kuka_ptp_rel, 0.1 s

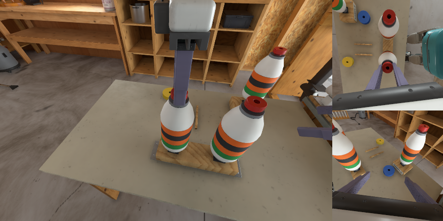R joints 118 115 -99 121 -71 70 -28, 382 -417 206, 58 40 -71, 57 -82 0, 128. L joints 133 6 -101 84 -47 90 -18, 380 -29 305, 0 0 -100, -100 3 0, 36. Torso joints 279. Base. Head 0 46. Camera 150 0 489, 69 0 -72, 0 -100 0

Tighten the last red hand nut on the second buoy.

R: PTP_REL {A1 0.00, A2 0.07, A3 -0.02, A4 0.03, A5 0.00, A6 -0.02, A7 -0.05}
R: GRIP(128.0)
L: PTP_REL {A1 -1.52, A2 0.19, A3 1.93, A4 0.09, A5 -1.67, A6 1.19, A7 -10.63}
L: GRIP(24.5)
